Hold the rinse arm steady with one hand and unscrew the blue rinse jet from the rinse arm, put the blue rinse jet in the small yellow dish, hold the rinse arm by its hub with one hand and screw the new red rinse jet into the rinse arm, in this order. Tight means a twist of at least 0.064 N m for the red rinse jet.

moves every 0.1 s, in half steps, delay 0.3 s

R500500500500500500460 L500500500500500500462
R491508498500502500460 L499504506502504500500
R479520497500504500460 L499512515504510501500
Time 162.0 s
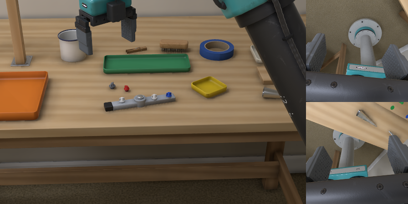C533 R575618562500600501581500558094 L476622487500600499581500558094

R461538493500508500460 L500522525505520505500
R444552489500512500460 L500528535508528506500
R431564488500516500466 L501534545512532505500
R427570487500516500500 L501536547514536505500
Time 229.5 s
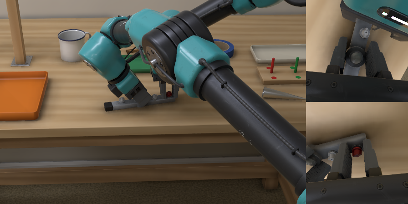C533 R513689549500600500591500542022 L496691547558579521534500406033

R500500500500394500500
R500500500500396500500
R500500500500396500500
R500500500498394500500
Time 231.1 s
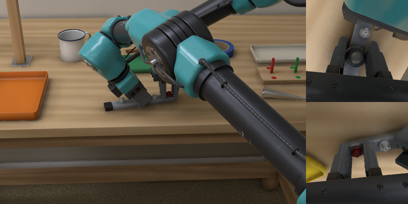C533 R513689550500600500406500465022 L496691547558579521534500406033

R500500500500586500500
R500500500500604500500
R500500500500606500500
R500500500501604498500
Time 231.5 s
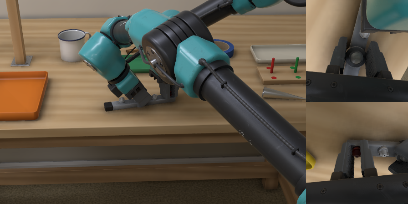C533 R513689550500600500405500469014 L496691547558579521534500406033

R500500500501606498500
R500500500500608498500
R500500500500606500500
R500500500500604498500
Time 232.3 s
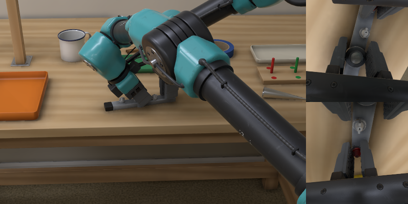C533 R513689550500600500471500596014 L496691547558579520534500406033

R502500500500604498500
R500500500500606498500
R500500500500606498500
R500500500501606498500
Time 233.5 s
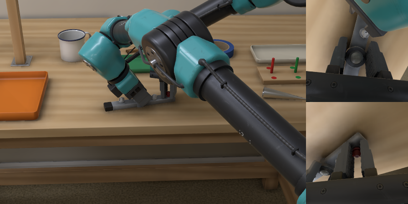C533 R513689550500600500589500455014 L496691547558579520533500406033

hold
hold
hold
R500500500500456500500
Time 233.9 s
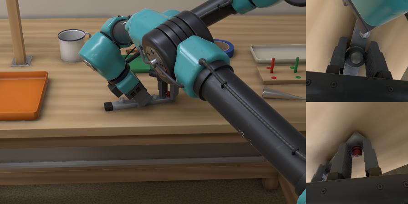C533 R513689550500600500588500453022 L496691547558579521534500406033

R500500500500410500500
R500500498500394500500
R500500498500394500500
R500500500498394500500
R500500502498392500500
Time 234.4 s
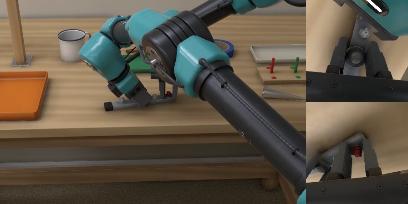C533 R513689550500600500600500504022 L496691547558579521534500406033

R500500500500394500500
R500500500500394502500
R500500500499394502500
R500500500498396500500
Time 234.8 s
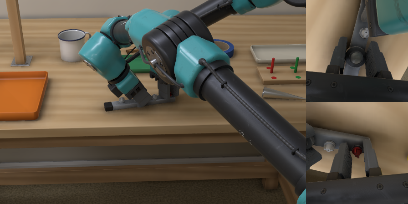C533 R513689549500600500560500580022 L496691547558579521534500406033

R500500500500394500500
R500500500500392500500
R500500500500394500500
R500500500500394502500
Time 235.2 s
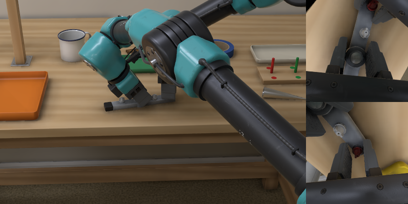C533 R513689550500600500495500600022 L496691547558579521534500406033

R500500500500394502500
R500500500500394500500
R500500500498394500500
R500500500498394500500
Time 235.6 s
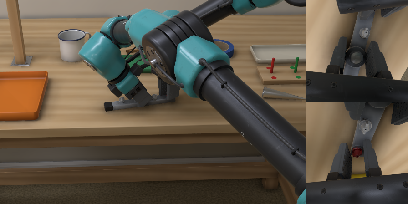C533 R513689550500600500419500558022 L496691547558579521534500406033

R500500500500394500500
R500500500500394502500
R500500500500402502478
R500500500500440500500
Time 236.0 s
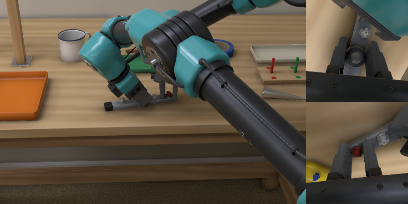C533 R513689550500600500400500493022 L496691547558579521534500406033

R500500500500488500500
R500500500500544500500
R500500500500586500500
R500500500500602500500
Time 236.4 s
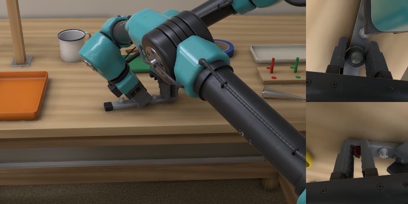C533 R513689550500600500413500451014 L496691547558579521534500406033

R500500500500608498500
R500500500500606498500
R500500500500606498500
R500500500501606498500
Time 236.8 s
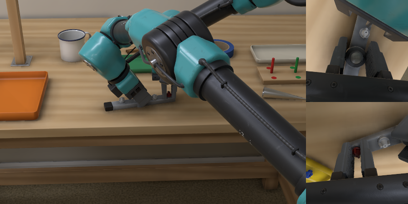C533 R513689550500600500402500519014 L496691547558579521534500406033

R500500500501606498500
R500500500500606500500
R500500500500604500500
R502500500500606498500
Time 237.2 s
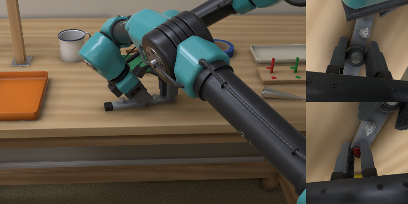C533 R513689550500600500453500588014 L496691547558579520534500406033

R500500500500606498500
R500500500500606500500
R500500500500608500500
R502500500500606498500
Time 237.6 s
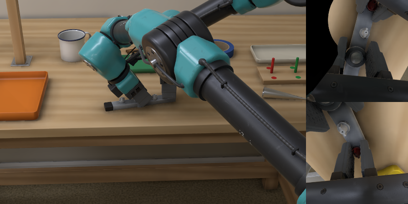C533 R513689550500600500520500598014 L496691547558579520533500406033

R500500500500606498500
R500500500502606500500
R500500500502606500500
R500500500500606498500
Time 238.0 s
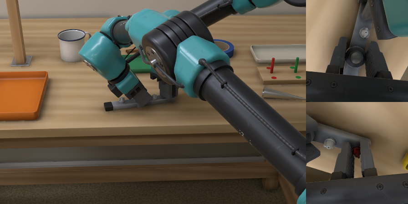C533 R513689550500600500589500546014 L496691547558579520533500406033

R500502500500606498500
R500502498501596498500
R501500498500558498500
R500500500500518500510
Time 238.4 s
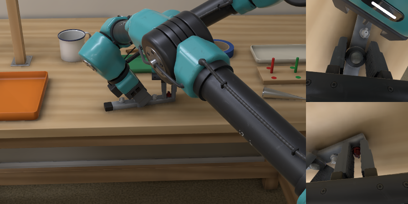C533 R513689550500600500595500469014 L496691547558579520534500406033

R500500500500502500508
hold
hold
hold
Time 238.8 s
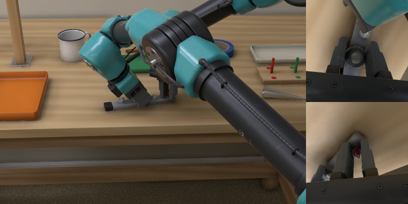C533 R513689550500600500589500454022 L496691547558579521534500406033

hold
R500500500500456500500
R500500500500412500500
R500500500498396500500
R500500500498394500500
R500500500500394502500
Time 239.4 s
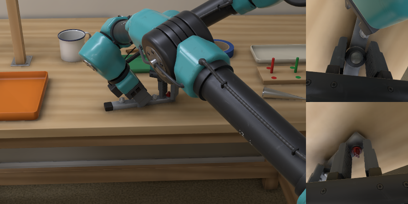C533 R513689550500600500599500484022 L496691547558579521534500406033

R500500500500394502500
R500500500500394500500
R500500500500394500500
R500500500498394500500
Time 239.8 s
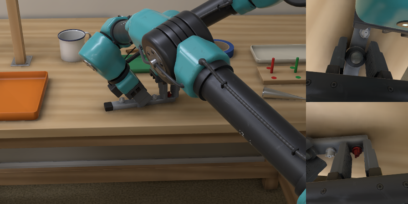C533 R513689550500600500581500559022 L496691547558579521534500406033

R500500500498392500500
R500500500500394500500
R500500500500396500500
R500500500500396500500
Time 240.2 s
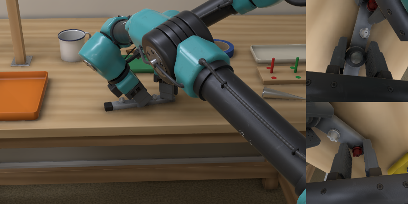C533 R513689550500600500524500597022 L496691547558579521534500406033

R500500500500394502500
R500500500499394502500
R500500500498394500500
R500500500500392500500
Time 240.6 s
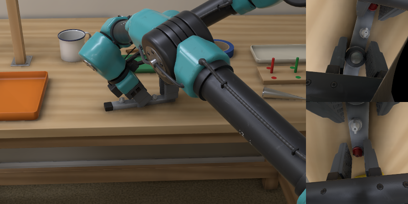C533 R513689549500600500439500580022 L496691547558579521534500406033

R500500500500394502500
R500500500500394500500
R500500500500394500500
R500500500498402500478
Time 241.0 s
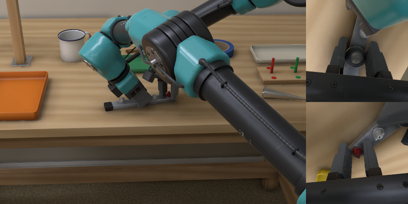C533 R513689549500600500402500522022 L496691547558579521534500406033

R500500500498440500500
R500500500500488500500
R500500500502544500500
R500500500502586500500
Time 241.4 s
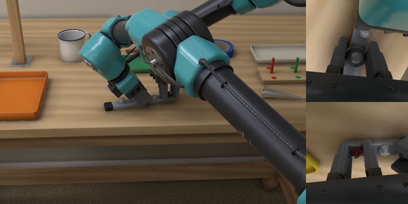C533 R513689550500600500413500451016 L496691547558579521534500406033

R500500500500604500500
R500500500500606500500
R500500500501604498500
R500500500501606498500
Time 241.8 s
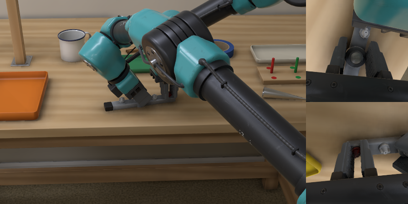C533 R513689549500600500401500489014 L496691547558579521533500406033

R500500500500606500500
R500500500500606500500
R500500500500606498500
R500500500500606498500
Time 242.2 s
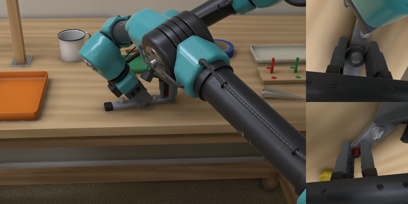C533 R513689550500600500422500563014 L496691547558579520533500406033

R500500500500606498500
R502500500500606500500
R502500500500606500500
R500500500500606498500
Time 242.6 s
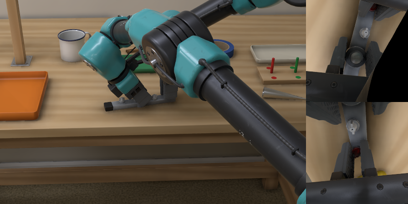C533 R513689550500600500491500600014 L496691547558579520533500406033

R500500500500606498500
R500500500500608500500
R500500500500606500500
R500500500500606498500
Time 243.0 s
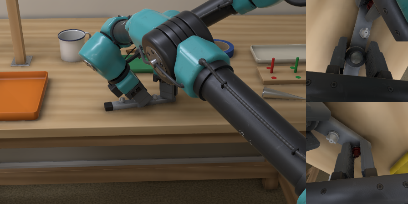C533 R513689550500600500564500577014 L496691547558579520533500406033

R500500500501606498500
R500500500501606498500
R500500498500596500500
R500500498500558500500
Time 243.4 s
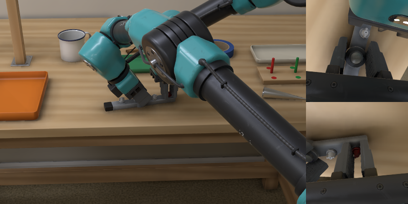C533 R513689550500600500600500507014 L496691547558579520533500406033

R500500500500520500510
R500500500500502500508
hold
hold
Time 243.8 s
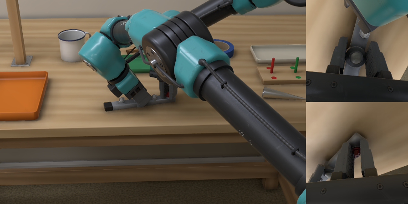C533 R513689550500600500589500454015 L496691547558579520533500406033

hold
hold
R500500500500456500500
R500500500500412500500
R500500500500396500500
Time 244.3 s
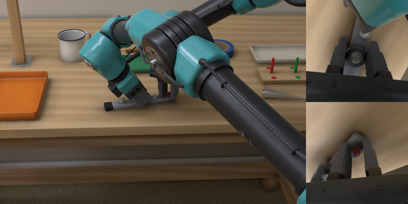C533 R513689550500600500589500454022 L496691547558579521534500406033

R500500500500396500500
R500500500498394500500
R500500500498394500500
R500500500500394500500
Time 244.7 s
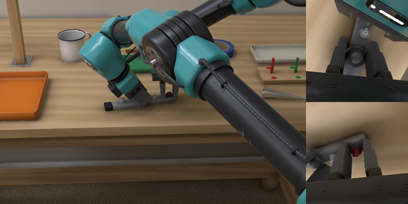C533 R513689550500600500597500523022 L496691547558579521534500406033

R500500500500394500500
R500500500498394500500
R500500500499394502500
R500500500500394502500
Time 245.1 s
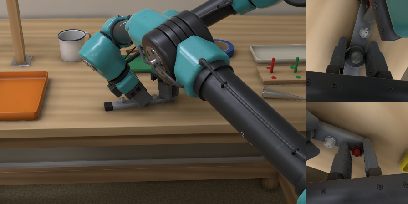C533 R513689550500600500551500586022 L496691547558579521534500406033

R500500500500394500500
R500500500500396500500
R500500500500396500500
R500500500500394500500
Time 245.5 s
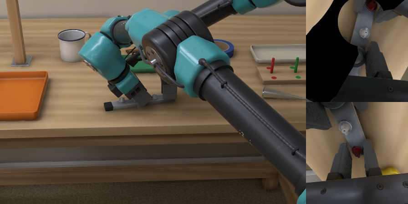C533 R513689550500600500474500597022 L496691547558579521534500406033

R500500500498394500500
R500500500499394502500
R500500500499394502500
R500500500500404500478
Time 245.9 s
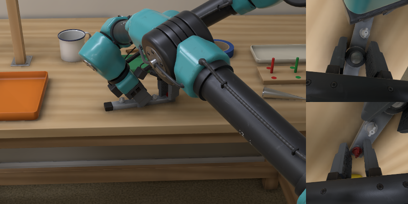C533 R513689550500600500413500550022 L496691547558579521534500406033

R500500500500444500500
R500500500500492500500
R500500500500548500500
R500500500500590500500
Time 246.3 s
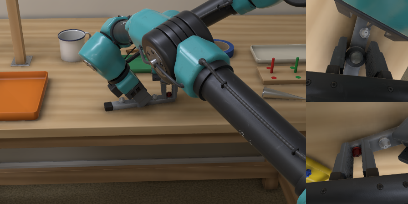C533 R513689550500600500401500489014 L496691547558579520533500406033

R500500500502604500500
R500500500501606498500
R500500500500608498500
R500500500500606500500
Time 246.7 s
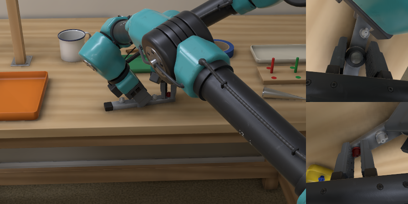C533 R513689550500600500409500541014 L496691547558579521533500406033

R500500500500606500500
R500500500500606498500
R500500500500606498500
R500500500500606500500
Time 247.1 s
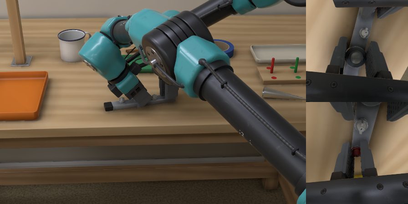C533 R513689550500600500475500597014 L496691547558579520534500406033

R500500500502606500500
R500500500500604498500
R500500498500604498500
R500500500500606500500
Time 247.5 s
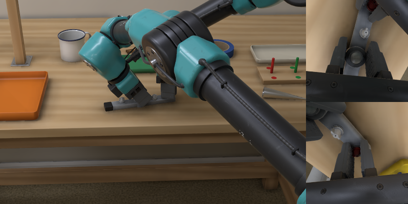C533 R513689550500600500543500590014 L496691547558579521534500406033

R500500500502608500500
R500500500501606498500
R500500500500606498500
R500500500500606498500
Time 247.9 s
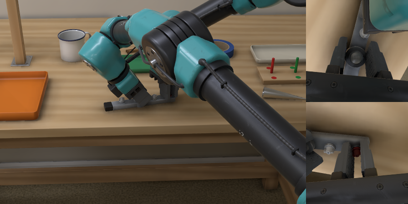C533 R513689550500600500595500533014 L496691547558579521533500406033

R500500500500588498500
R500500500500548500500
R500500500500516500510
R500500500500502500508
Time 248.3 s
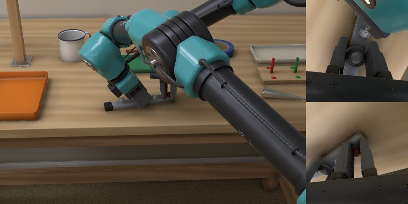C533 R513689550500600500590500456014 L496691547558579520534500406033

hold
hold
hold
hold
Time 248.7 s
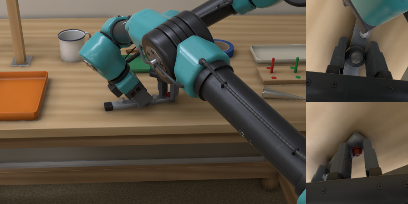C533 R513689550500600500589500454022 L496691547558579521534500406033

R500500500500456500500
R500500500500412500500
R500500500500396500500
R500500500500394500500
R500500500500394500500
R500500500500394500500
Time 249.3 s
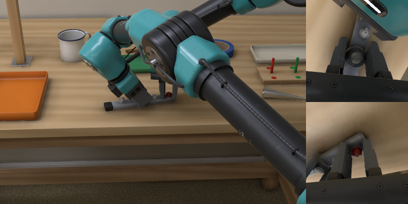C533 R513689550500600500600500503022 L496691547558579521534500406033

R500500500498394500500
R500500498498392500500
R500500500500394502500
R500500500500394502500
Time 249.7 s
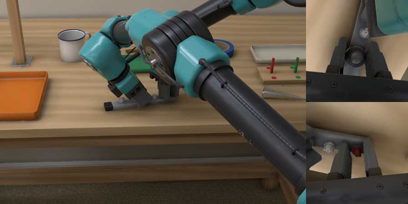C533 R513689550500600500567500574022 L496691547558579521534500406033

R500500500500394500500
R500500500500394500500
R500500500498394500500
R500500500498394500500
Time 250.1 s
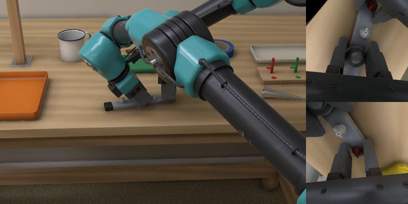C533 R513689550500600500494500600022 L496691547558579521534500406033

R500500500500394500500
R500500500500394502500
R500500500500408502478
R500500500500450500500
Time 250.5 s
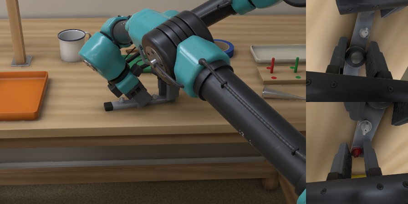C533 R513689550500600500419500558022 L496691547558579521534500406033

R500500500500500500500
R500500500500554500500
R500500500500590498500
R500500500500604498500
